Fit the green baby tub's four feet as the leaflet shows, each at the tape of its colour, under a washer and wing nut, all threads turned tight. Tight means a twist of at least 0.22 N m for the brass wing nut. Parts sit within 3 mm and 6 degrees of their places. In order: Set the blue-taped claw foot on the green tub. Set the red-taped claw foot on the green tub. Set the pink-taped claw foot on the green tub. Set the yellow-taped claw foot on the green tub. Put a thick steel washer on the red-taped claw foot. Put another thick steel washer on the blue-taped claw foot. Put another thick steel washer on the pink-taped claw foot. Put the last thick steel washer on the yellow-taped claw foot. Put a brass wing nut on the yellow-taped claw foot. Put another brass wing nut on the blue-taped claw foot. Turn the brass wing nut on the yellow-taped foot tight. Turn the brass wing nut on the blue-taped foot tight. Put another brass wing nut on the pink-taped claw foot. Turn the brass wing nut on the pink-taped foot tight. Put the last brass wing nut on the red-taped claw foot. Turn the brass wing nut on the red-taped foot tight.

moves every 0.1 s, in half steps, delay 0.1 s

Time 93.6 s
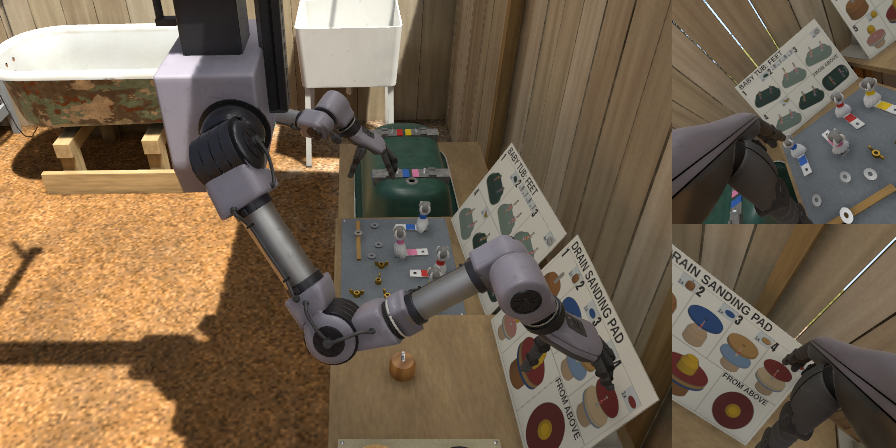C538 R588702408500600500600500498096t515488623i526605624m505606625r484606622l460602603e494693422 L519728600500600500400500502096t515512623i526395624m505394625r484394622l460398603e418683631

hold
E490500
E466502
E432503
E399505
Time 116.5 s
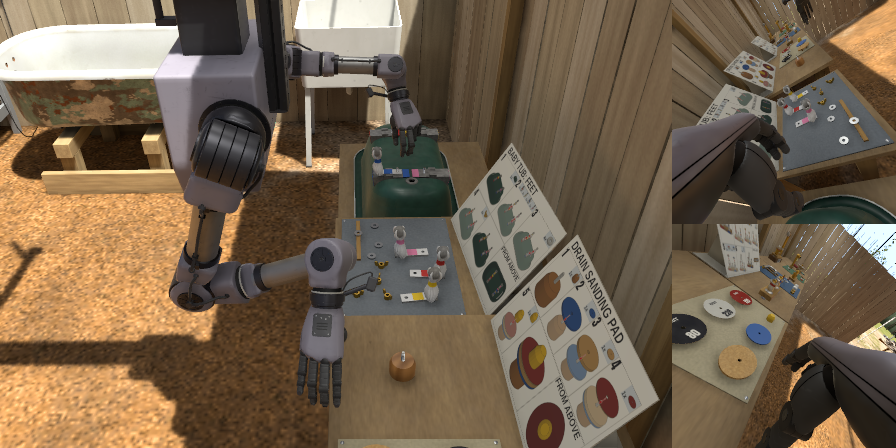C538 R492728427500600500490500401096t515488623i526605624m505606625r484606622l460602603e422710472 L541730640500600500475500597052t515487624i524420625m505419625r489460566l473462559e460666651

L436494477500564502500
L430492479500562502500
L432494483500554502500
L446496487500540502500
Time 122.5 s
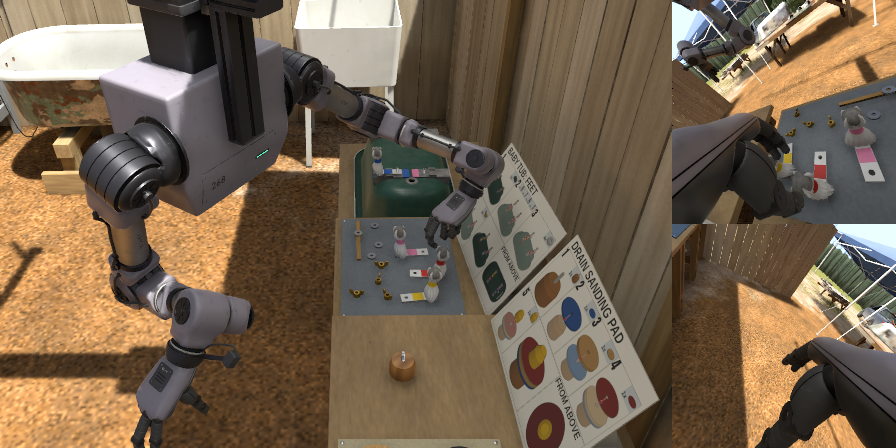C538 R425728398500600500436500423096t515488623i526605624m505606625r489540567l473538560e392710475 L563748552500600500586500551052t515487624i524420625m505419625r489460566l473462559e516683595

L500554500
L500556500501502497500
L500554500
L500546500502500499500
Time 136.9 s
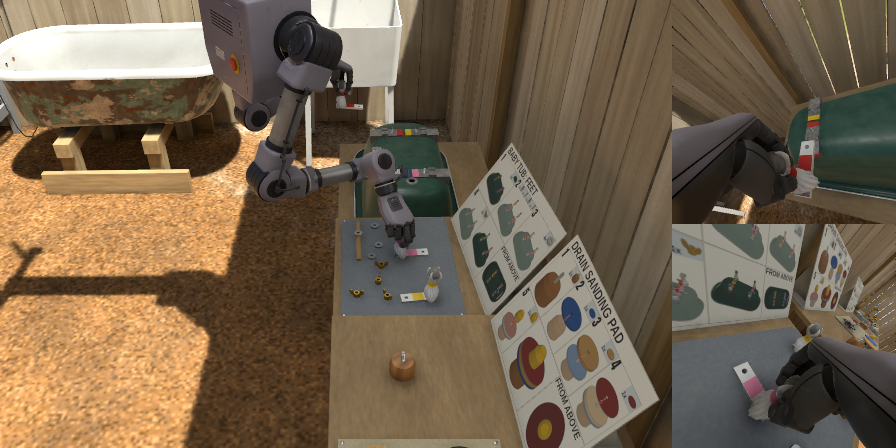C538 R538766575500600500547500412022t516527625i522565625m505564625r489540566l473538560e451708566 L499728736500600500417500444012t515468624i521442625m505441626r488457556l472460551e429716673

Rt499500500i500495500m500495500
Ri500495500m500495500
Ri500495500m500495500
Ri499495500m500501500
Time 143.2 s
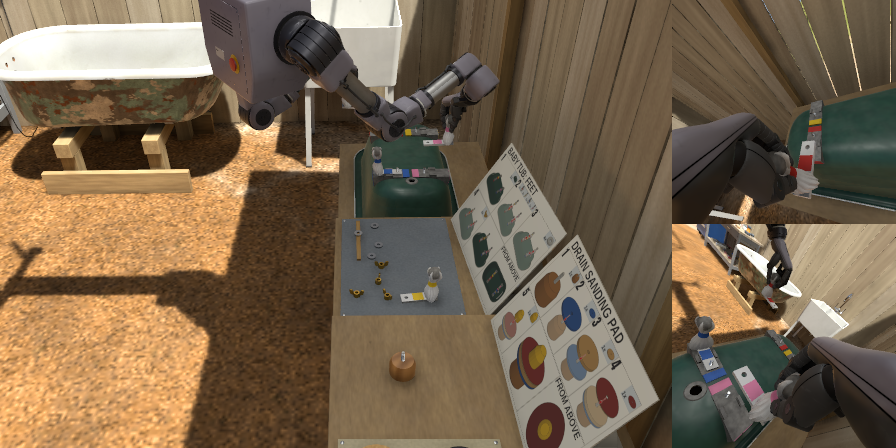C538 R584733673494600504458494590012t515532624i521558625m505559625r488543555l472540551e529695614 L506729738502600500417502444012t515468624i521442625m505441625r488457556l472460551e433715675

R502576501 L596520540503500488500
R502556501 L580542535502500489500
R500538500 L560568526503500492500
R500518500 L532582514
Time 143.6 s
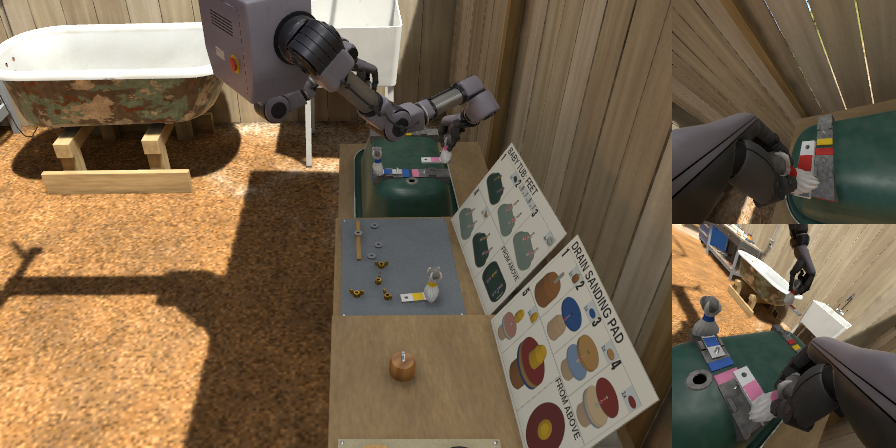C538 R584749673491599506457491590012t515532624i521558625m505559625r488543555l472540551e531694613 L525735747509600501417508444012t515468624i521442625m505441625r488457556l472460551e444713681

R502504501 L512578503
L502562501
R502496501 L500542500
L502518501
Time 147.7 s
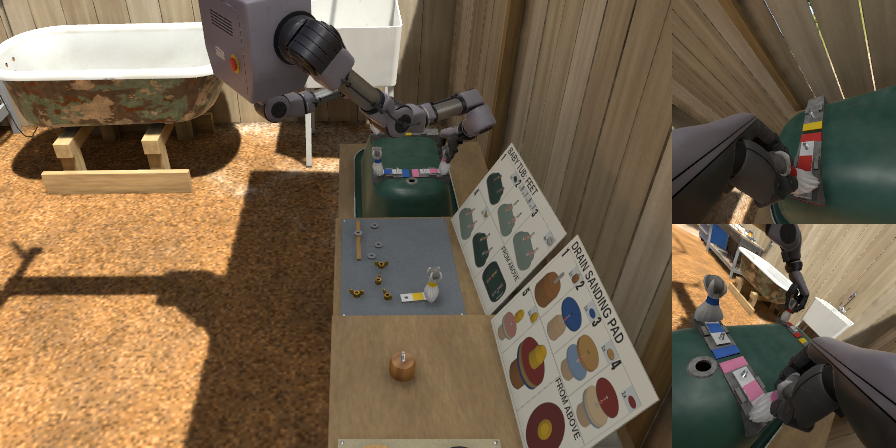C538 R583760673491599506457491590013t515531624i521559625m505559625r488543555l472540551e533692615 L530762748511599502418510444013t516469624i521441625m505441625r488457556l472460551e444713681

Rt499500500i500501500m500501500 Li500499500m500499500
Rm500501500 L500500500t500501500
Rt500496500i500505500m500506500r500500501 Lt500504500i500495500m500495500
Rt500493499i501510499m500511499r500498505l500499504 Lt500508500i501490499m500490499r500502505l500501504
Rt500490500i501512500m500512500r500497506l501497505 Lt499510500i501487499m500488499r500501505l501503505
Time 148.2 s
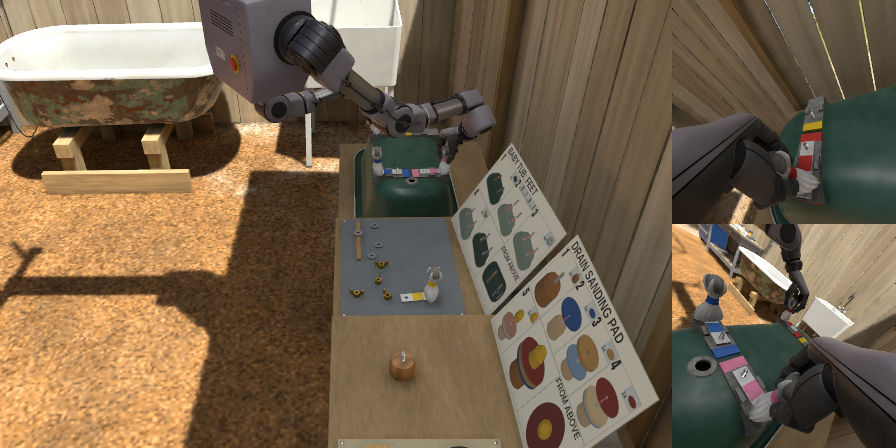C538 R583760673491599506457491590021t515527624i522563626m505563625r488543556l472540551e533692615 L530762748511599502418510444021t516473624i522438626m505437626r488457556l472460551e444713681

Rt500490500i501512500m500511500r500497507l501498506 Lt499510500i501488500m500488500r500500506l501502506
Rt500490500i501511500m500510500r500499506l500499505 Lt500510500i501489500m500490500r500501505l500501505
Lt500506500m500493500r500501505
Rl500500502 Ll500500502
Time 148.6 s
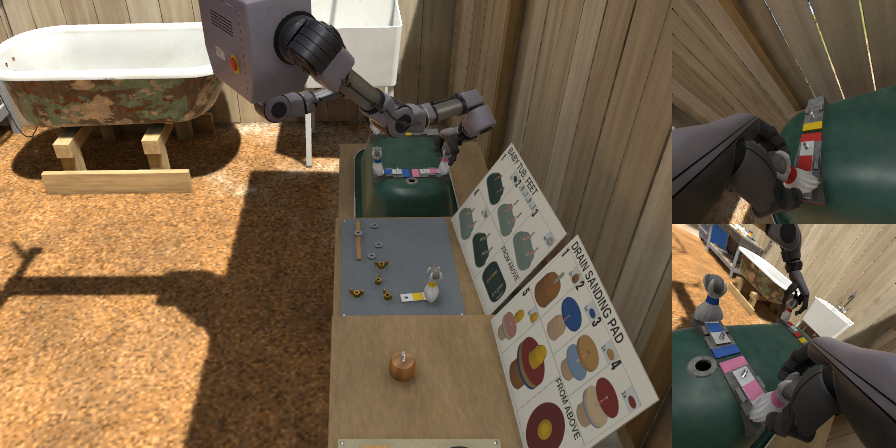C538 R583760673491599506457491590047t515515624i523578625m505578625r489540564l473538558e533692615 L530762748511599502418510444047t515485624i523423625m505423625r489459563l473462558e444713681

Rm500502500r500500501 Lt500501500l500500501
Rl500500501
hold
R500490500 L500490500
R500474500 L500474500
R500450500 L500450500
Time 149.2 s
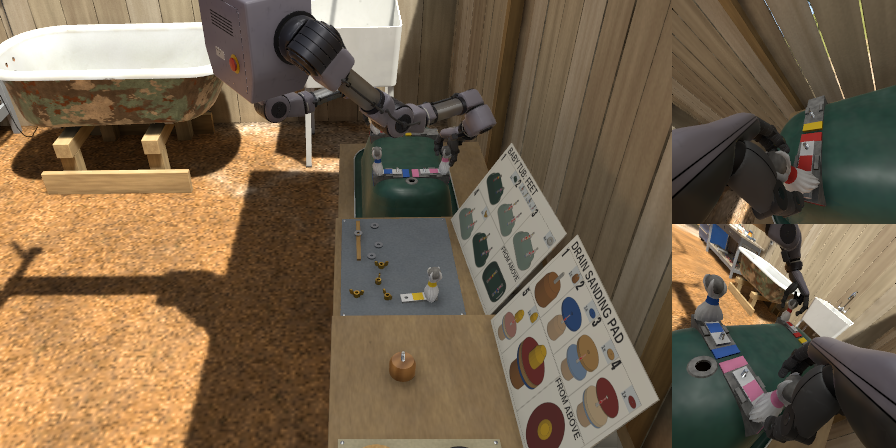C538 R583759673491599506457491590052t515513624i523580625m505580625r489540566l473538560e533692615 L530761748511599502418510444052t515487624i523420625m505420625r489459566l473462559e444713681

R497426498 L499426502
R487412494499500497500 L496410509499498502500
R471406483496500495500 L489402524498496506500
R454418472493500493500 L483410537497494512500
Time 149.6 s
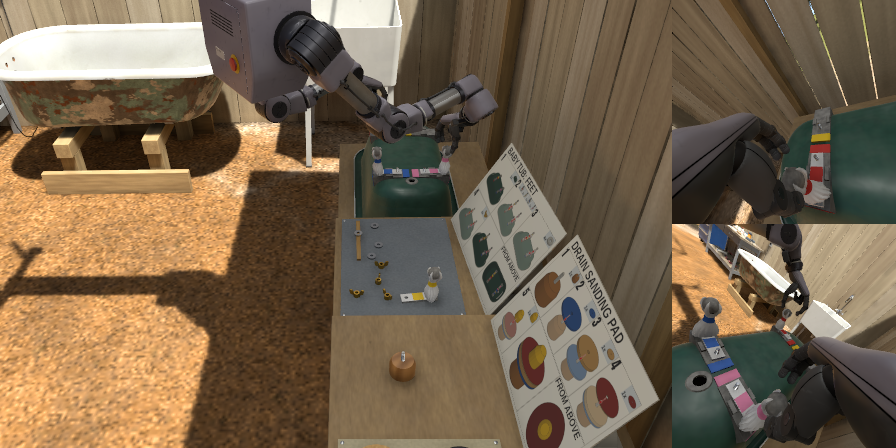C538 R583745672492600506457491590052t515513624i523580625m505580625r489540566l473538560e529696613 L529747749511599502418510444052t515487624i523420625m505420625r489459566l473462559e445713681

R444430465491500492500 L479418546497492515500
R449452468493500493500 L481440543498492513500
R461466476494500494500 L485456533498494511500
R477482484 L491474518498496506500
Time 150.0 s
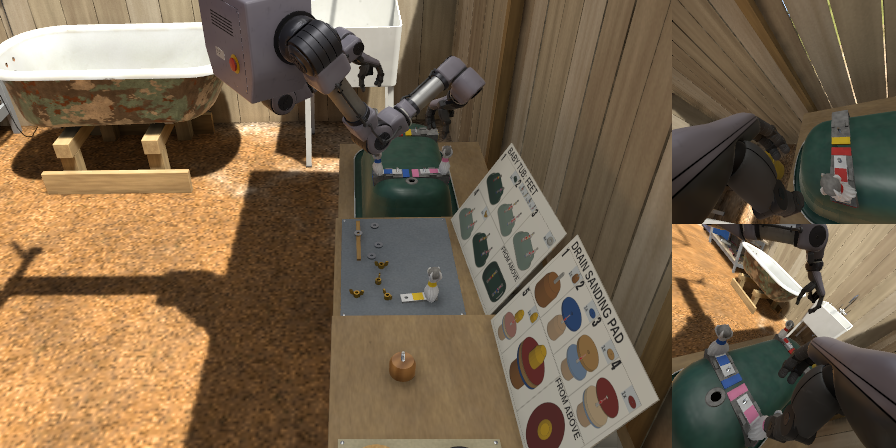C538 R573730666499600502457498590052t515513624i523580625m505580625r489540566l473538560e518703611 L525731757503600501420503440052t515487624i523420625m505420625r489459566l473462559e449710691

L497490508
hold
hold
hold
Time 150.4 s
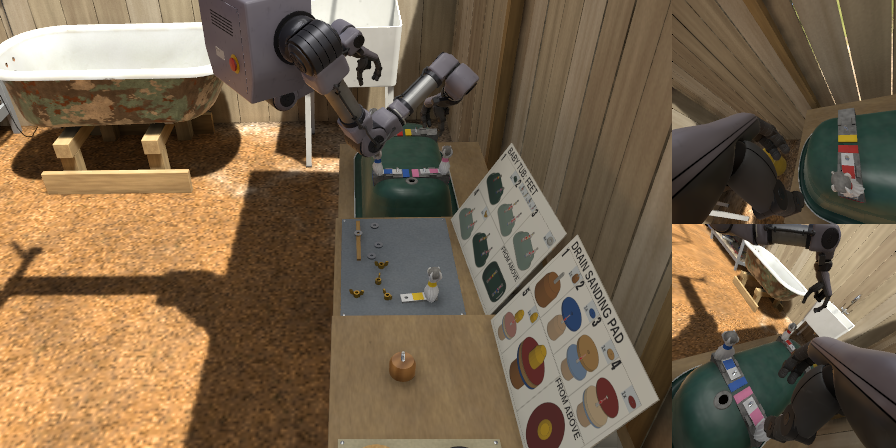C538 R570728664500600500457500590052t515513624i523580625m505580625r489540566l473538560e515704611 L524728759500600500421500438052t515487624i523420625m505420625r489459566l473462559e450709694

L500500500
hold
R498500499 L498500499
hold
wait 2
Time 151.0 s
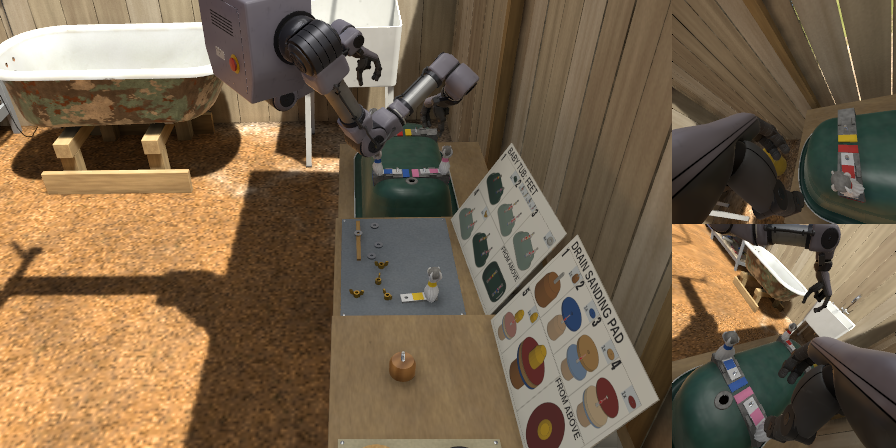C538 R570728664500600500457500590052t515513624i523580625m505580625r489540566l473538560e515704611 L524728759500600500421500438052t515487624i523420625m505420625r489459566l473462559e450709694

hold
B498496495
B494491486
B490484476
B485477466
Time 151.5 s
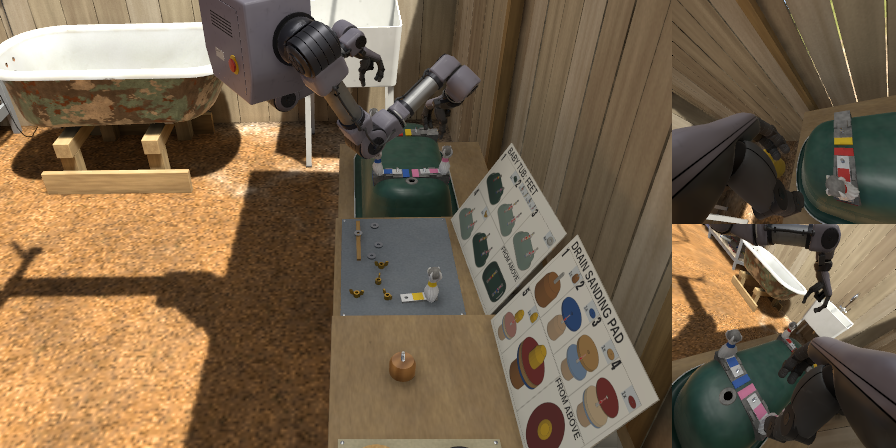C538 R571728659500600500459500591052t515513624i523580625m505580625r489540566l473538560e515704608 L527728755500600500420500440052t515487624i523420625m505420625r489459566l473462559e451709692

B481471457
B477465448
B474461441
B471457435
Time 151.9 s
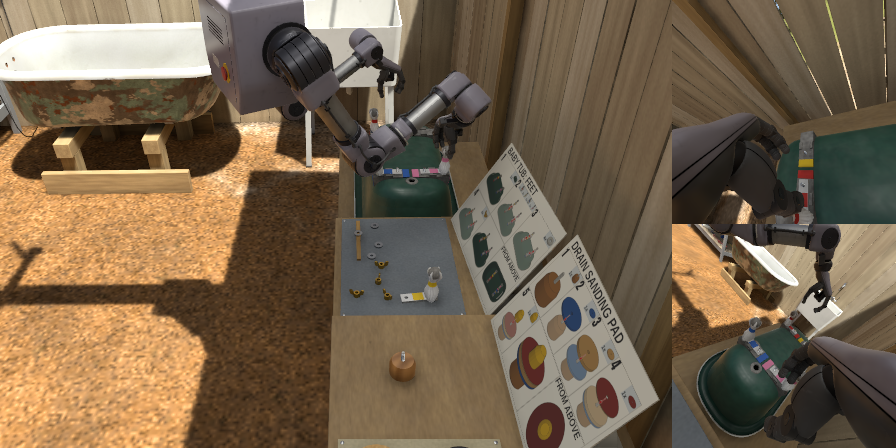C538 R574728626500600500472500596052t515513624i523580625m505580625r489540566l473538560e512704586 L544728727500600500413500451052t515487624i523420625m505420625r489459566l473462559e459709677

B468453429
B465450423
R499500497 B463448419
B462447418
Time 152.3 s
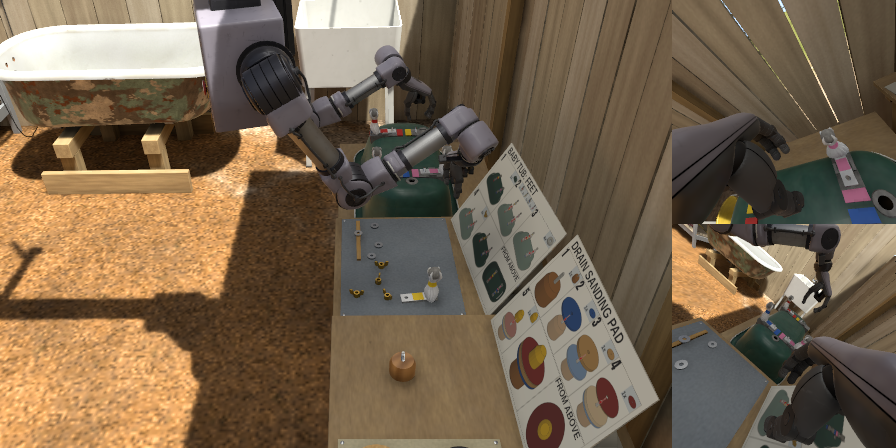C538 R571728574500600500493500600052t515513624i523580625m505580625r489540566l473538560e503704550 L563728679500600500404500471052t515487624i523420625m505420625r489459566l473462559e469709649

B461446417
B462446417
B463446418
B464448421
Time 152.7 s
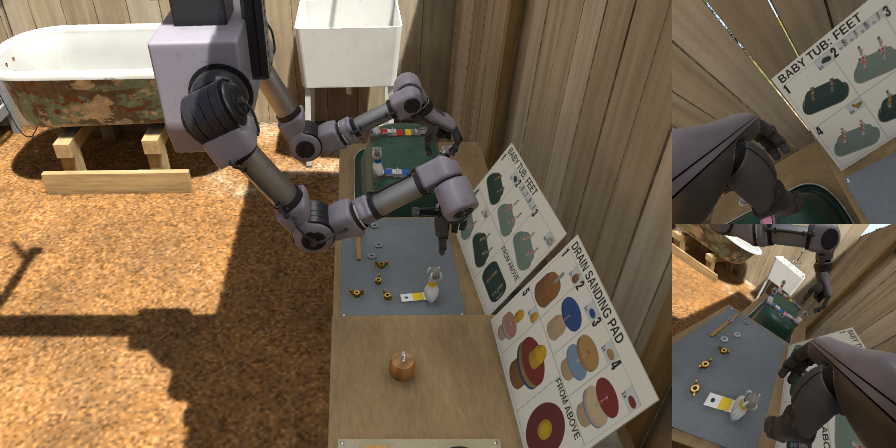C538 R554728518500600500517500599052t515513624i523580625m505580625r489540566l473538560e482704510 L571728622500600500400500495052t515487624i523420625m505420625r489459566l473462559e473709615

B464450423
B467454428
B471457434
B474461441
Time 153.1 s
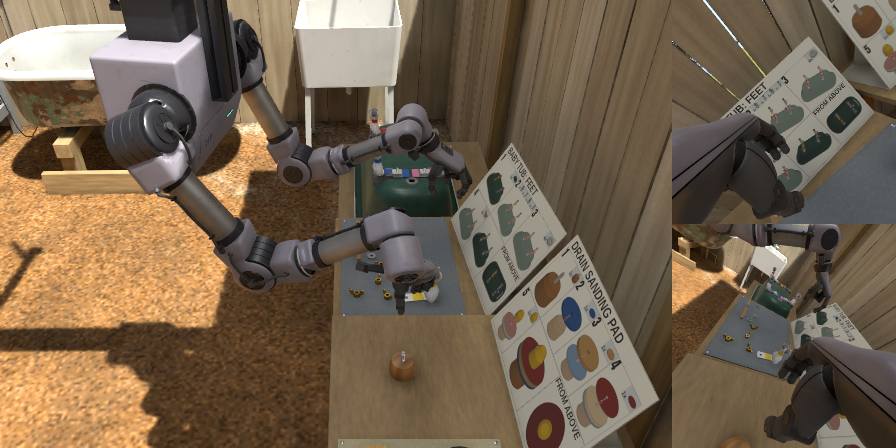C538 R527728472500600500538500593052t515513624i523580625m505580625r489540566l473538560e454704480 L566728570500600500401500516052t515487624i523420625m505420625r489459566l473462559e469709584

B478467450
B482473459
B487479468
B491485477
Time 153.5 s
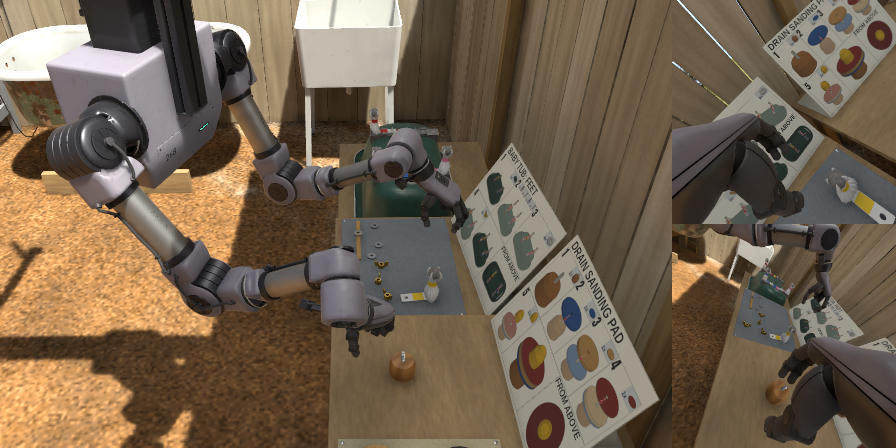C538 R505728446500600500550500586052t515513624i523580625m505580625r489540566l473538560e433704463 L558728538500600500405500530052t515487624i523420625m505420625r489459566l473462559e463709564

B495492488
hold
hold
hold
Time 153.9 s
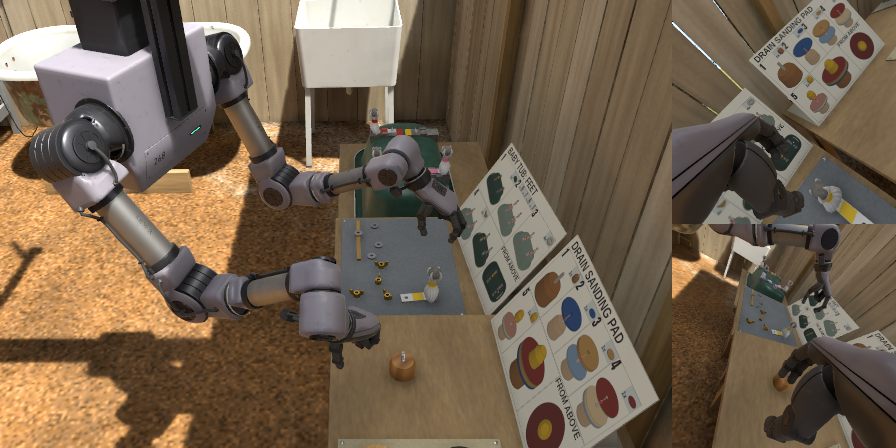C538 R500728441500600500553500585052t515513624i523580625m505580625r489540566l473538560e426704458 L555728531500600500406500533052t515487624i523420625m505420625r489459566l473462559e460709558

hold
hold
hold
hold
L500514500
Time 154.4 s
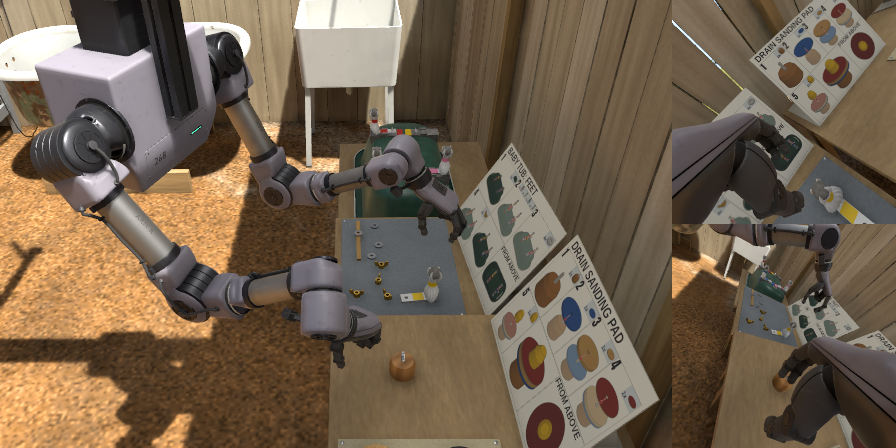C538 R500728441500600500553500585052t515513624i523580625m505580625r489540566l473538560e426704459 L556728531500600500406500533052t515487624i523420625m505420625r489459566l473462559e461709558

L499528498
L497548499
L497560499
L497564499
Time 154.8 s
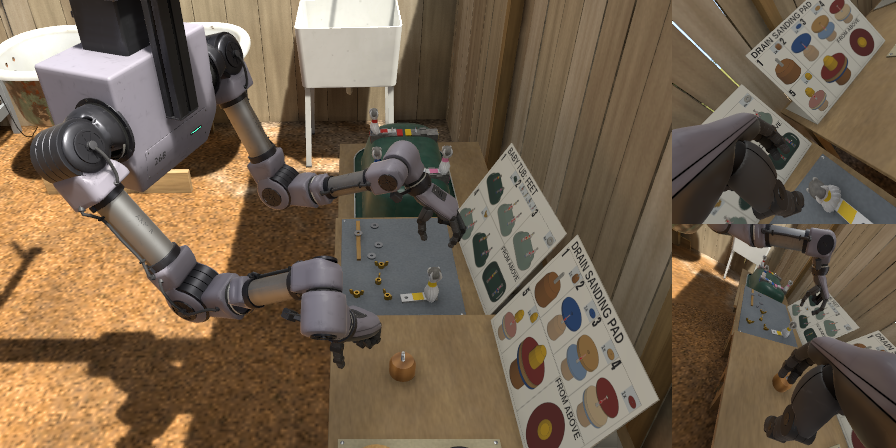C538 R500728441500600500553500585052t515513624i523580625m505580625r489540566l473538560e426704459 L556733531500600500406500533052t515487624i523420625m505420625r489459566l473462559e459710559

L497560499
L499546498
L497532499
L500516500
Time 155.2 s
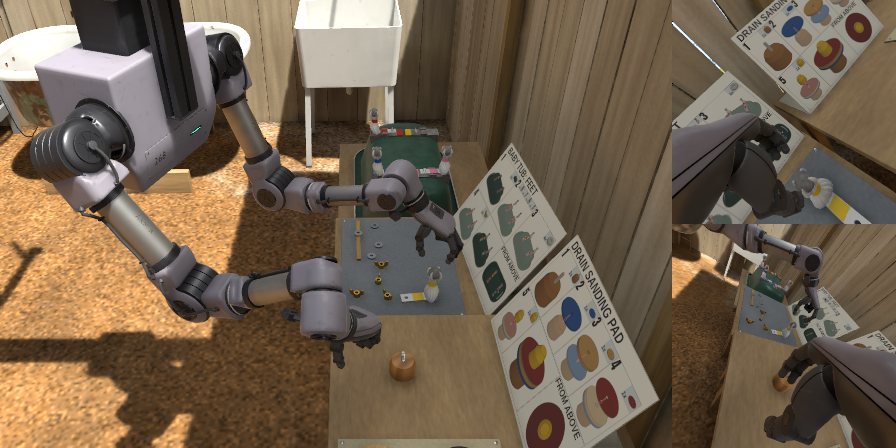C538 R500728441500600500553500585052t515513624i523580625m505580625r489540566l473538560e426704459 L555745531500600500406500533052t515487624i523420625m505420625r489459566l473462559e456711559

L500506500
hold
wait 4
L501498502
hold
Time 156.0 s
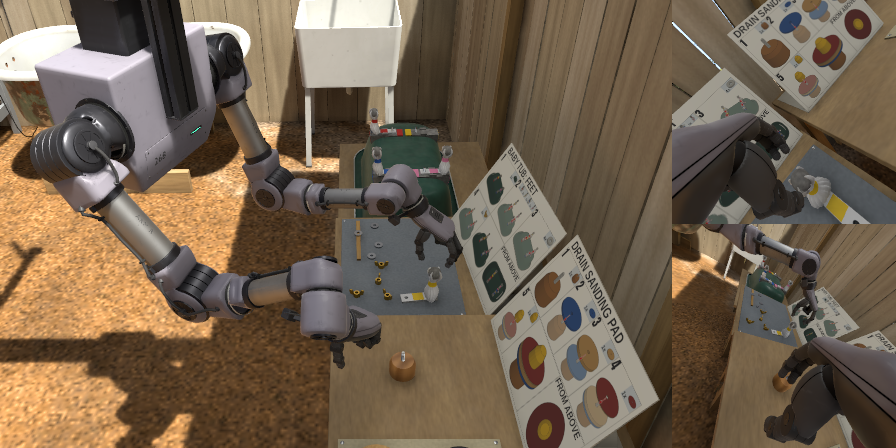C538 R500728441500600500553500585052t515513624i523580625m505580625r489540566l473538560e426704459 L555747531500600500406500533052t515487624i523420625m505420625r489459566l473462559e455711559

hold
hold
L500516500500502500500
L500532500
L500548500
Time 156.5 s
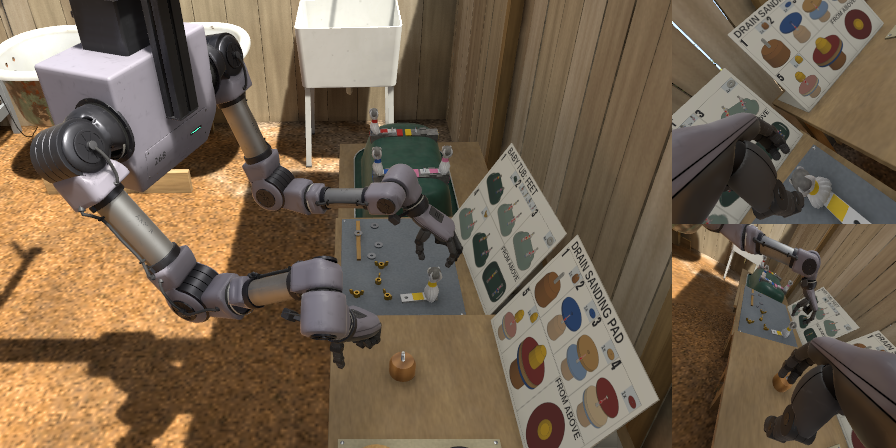C538 R500728441500600500553500585052t515513624i523580625m505580625r489540566l473538560e426704459 L555748531500600500406500533052t515487624i523420625m505420625r489459566l473462559e455711560

L500554500
L500558500
L500554500
L500546500
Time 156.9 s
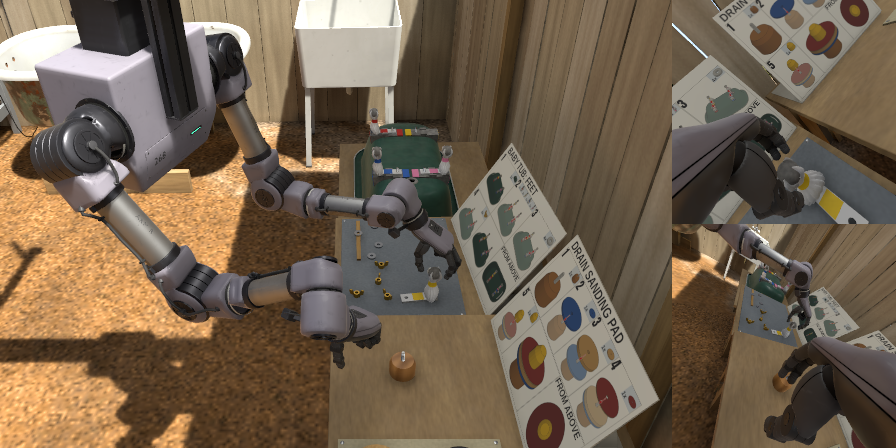C538 R500728441500600500553500585052t515513624i523580625m505580625r489540566l473538560e426704459 L555759531500600500406500534052t515487624i523420625m505420625r489459566l473462559e455711560

L500536500
L500518500
hold
hold
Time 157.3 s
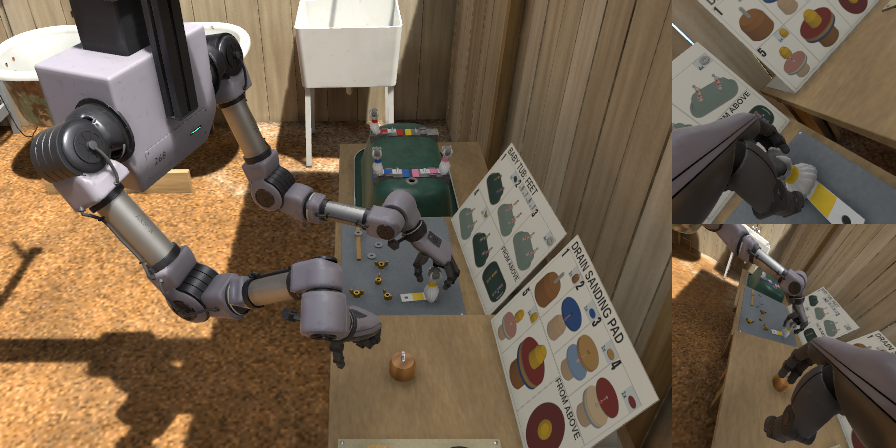C538 R500728441500600500553500585052t515513624i523580625m505580625r489540566l473538560e426704459 L555766531500600500406500534052t515487624i523420625m505420625r489459566l473462559e455711560

Lt500498500i500501500m500501500
Lt500494500i500505500m500504500
hold
Lt500495500i500504500m500504500
Lt500496500i500504500m500504500
Lt500496500i500504500m500504500
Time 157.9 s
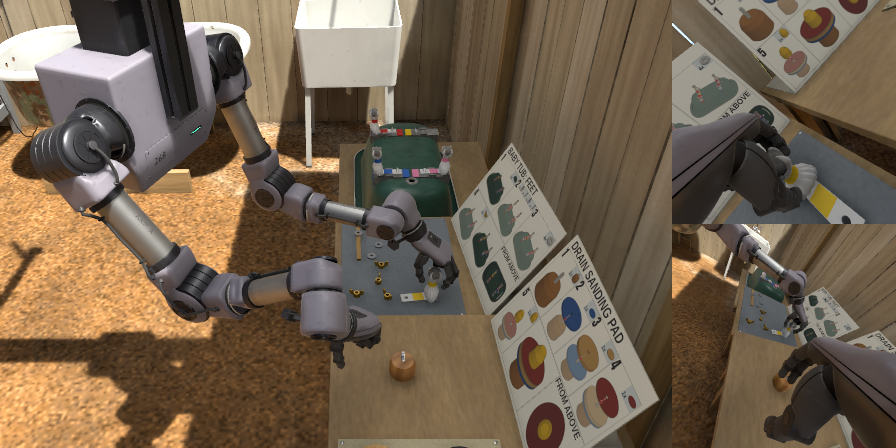C538 R500728441500600500553500585052t515513624i523580625m505580625r489540566l473538560e426704459 L555766531500600500406500534042t515481624i523425625m505424625r489459566l473462559e455711560

Lt500496500m500504500
Lt500496500i500504500m500504500
Lt500496500m500504500
Lt500496500i500504500m500504500
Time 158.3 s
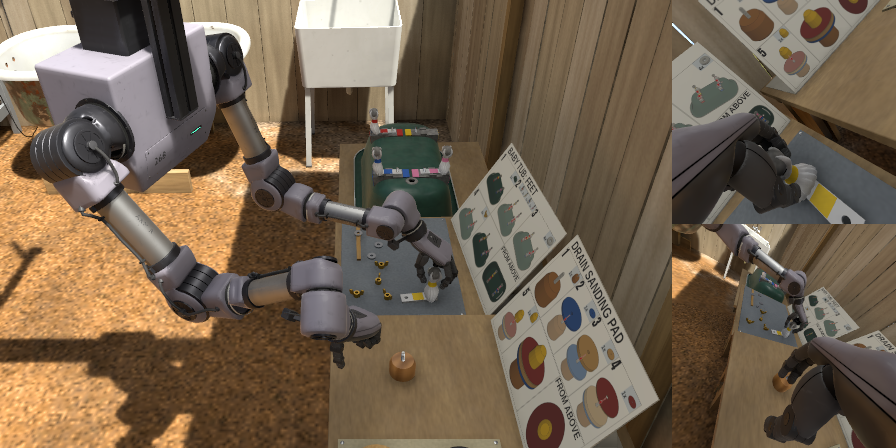C538 R500728441500600500553500585052t515513624i523580625m505580625r489540566l473538560e426704459 L555766531500600500406500534033t515477624i523429625m505429625r489459566l473462559e455711560

Lt500496500i500503500m500504500
Lt500496500i500503501m500504501
Lt500496500i500503501m500504501
Lt500495500i500504500m500505500
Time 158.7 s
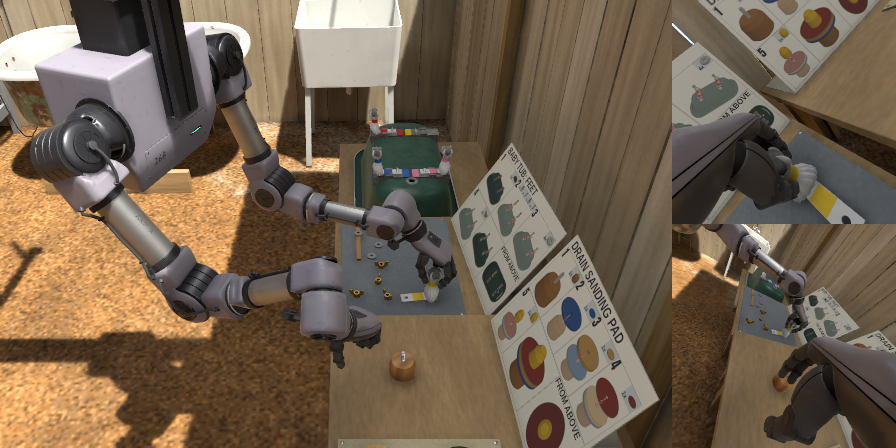C538 R500728441500600500553500585052t515513624i523580625m505580625r489540566l473538560e426704459 L555766531500600500406500534024t515473624i522433625m505434625r489459566l473462559e455711560

Lt500501500i499506500m500506500
Li499506500m500506500
Li499506500m500505500
Li499507500m500506500
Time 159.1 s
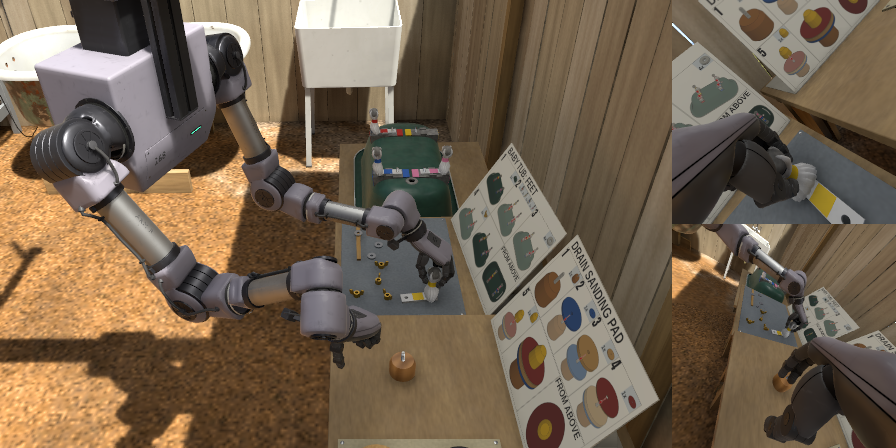C538 R500728441500600500553500585052t515513624i523580625m505580625r489540566l473538560e426704459 L555766531500600500406500534018t515472625i522439626m505440626r489459566l473462559e455711560

Li500502500m500506500
Lt500492498i500505498m500504498
Lt502477493i499511495m500509494r500500498l500500498
Lt504465486i499518492m500514491r500500497
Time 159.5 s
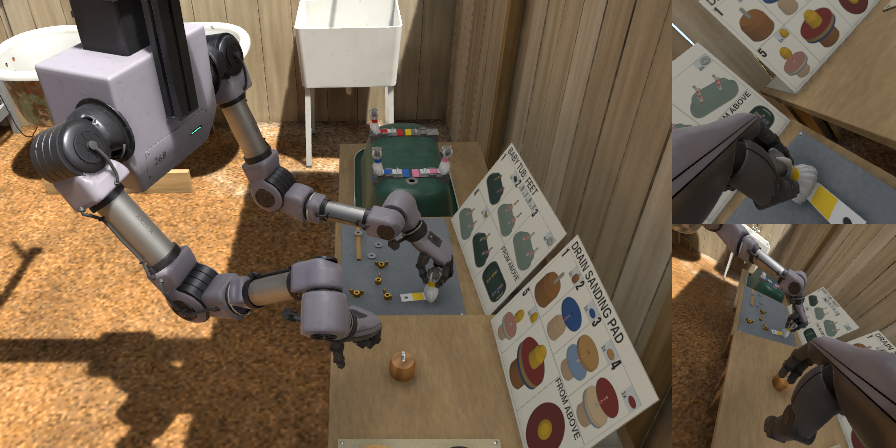C538 R500728441500600500553500585052t515513624i523580625m505580625r489540566l473538560e426704459 L555766531500600500406500534015t515472624i521442626m505444626r489459566l473462559e455711560

Lt504466486m500515491l500500497
Lt504466486i498519492m500517491r500500497
Lt504466485m500517490r500500497l500500498
Lt504465485i498520491l500500498
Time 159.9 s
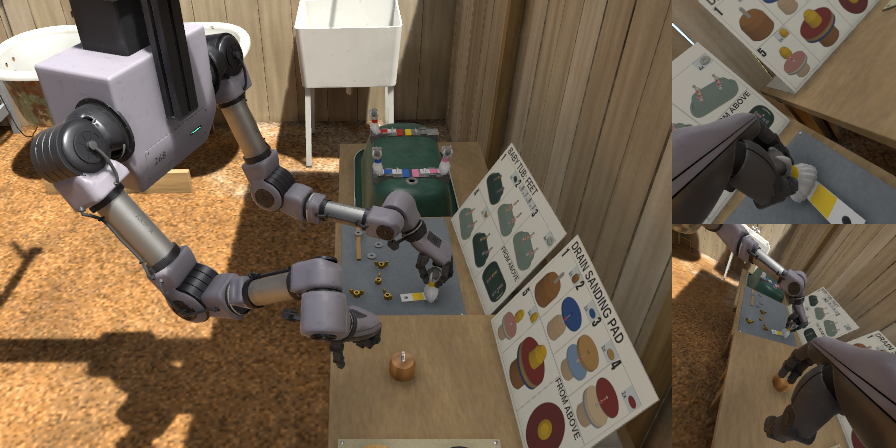C538 R500728441500600500553500585052t515513624i523580625m505580625r489540566l473538560e426704459 L555766531500600500406500534012t515470624i521442626m505444625r489459562l473462556e455711560

Lt504465484m500518490r500500497l500500498
L500498500t504464484i498521491l500499498
L500484500t504463483m500519489r500499497l500499498
L500464500l500499498
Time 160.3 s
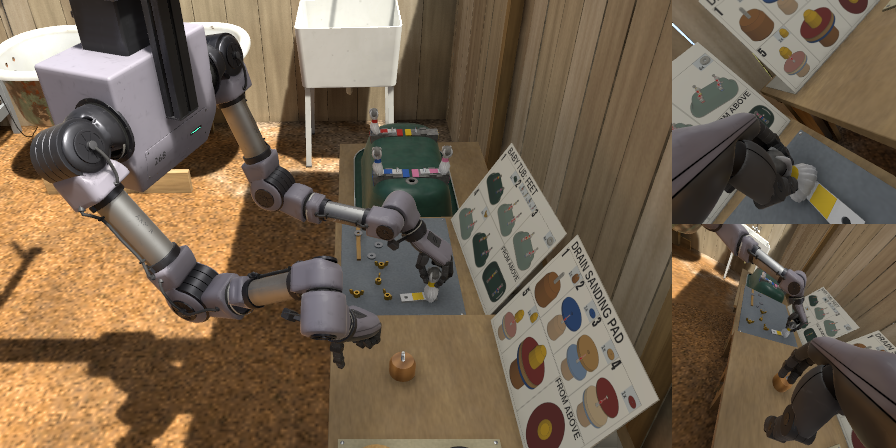C538 R500728441500600500553500585052t515513624i523580625m505580625r489540566l473538560e426704459 L555766531500600500406500534012t515470624i521442626m505444626r488459559l473462554e455711560

L504432498
L504406500r500499498l500499498
L504390500
L504386509500502500500
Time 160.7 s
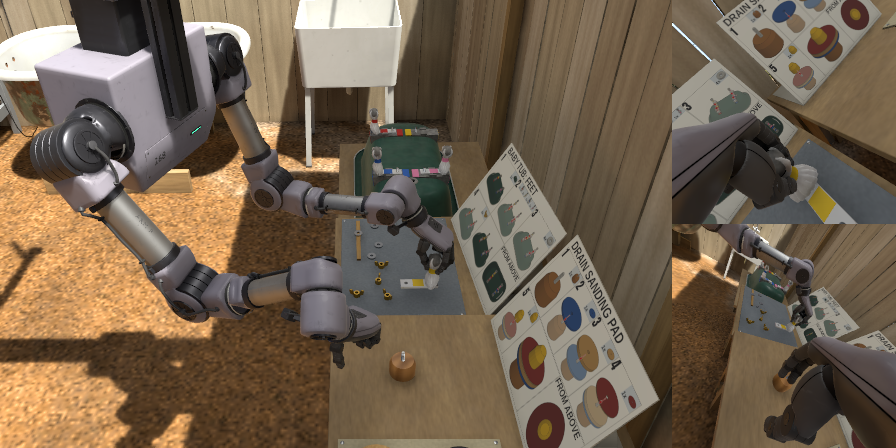C538 R500728441500600500553500585052t515513624i523580625m505580625r489540566l473538560e426704459 L555752531500600500406500534012t513470624i521443626m505444626r488458556l472461551e455711560

L510400537500510500500
L515426570501518502500t507463482r500499500l500499500
L521450598501524502500
L522468610500528500500
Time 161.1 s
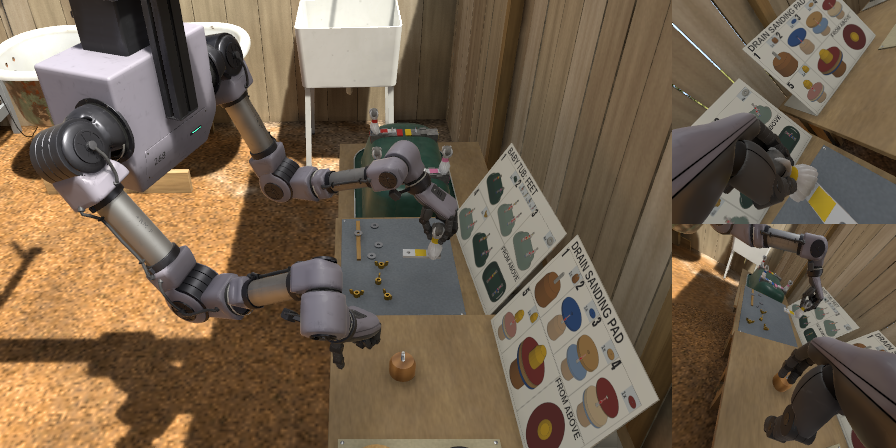C538 R500728441500600500553500585052t515513624i523580625m505580625r489540566l473538560e426704459 L557735540500600500409500541012t513470624i521443626m505444626r488457556l472460551e460710568

L523480614500530500500
L523482614498530501500
L524482616498528501500
L523480612500528500500
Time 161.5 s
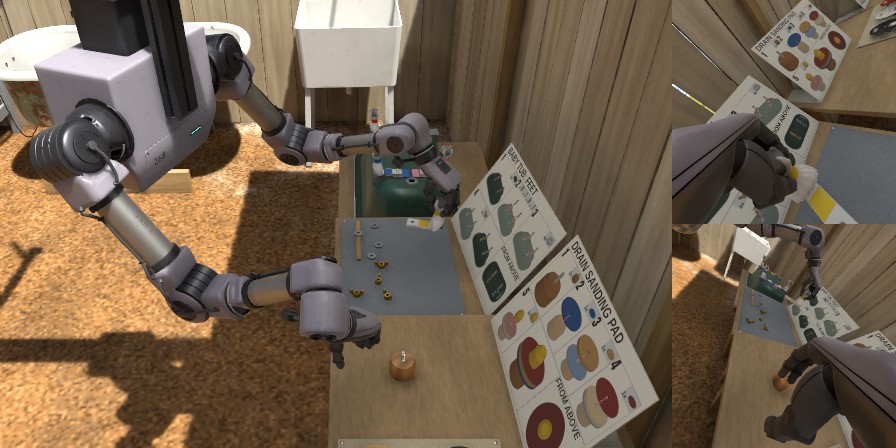C538 R500728441500600500553500585052t515513624i523580625m505580625r489540566l473538560e426704459 L561731563500600500420500560012t514470624i521443626m505444626r488457556l472459551e466702598

L519482605500526500500
L520482596500522500500
L516486572500516500500
L512490547500512500500
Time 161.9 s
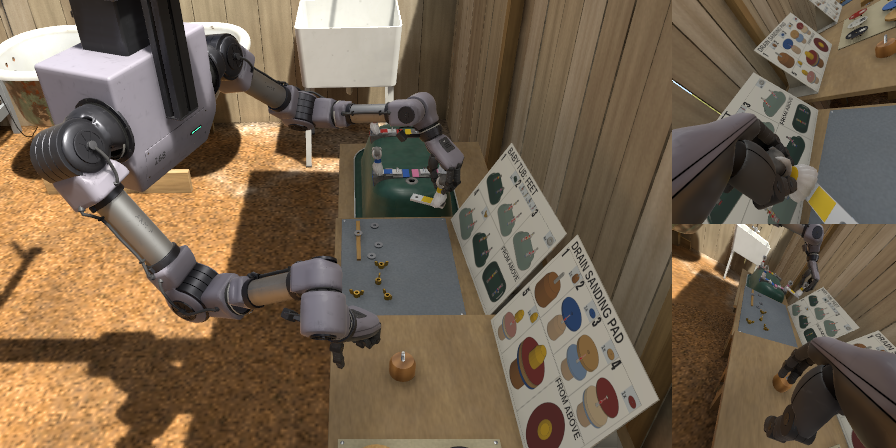C538 R500728441500600500553500585052t515513624i523580625m505580625r489540566l473538560e426704459 L565728584500600500431500573012t514470624i521443626m505444626r488457556l472459551e471687618

L505494522t508463483i498521490
hold
L501496502
hold
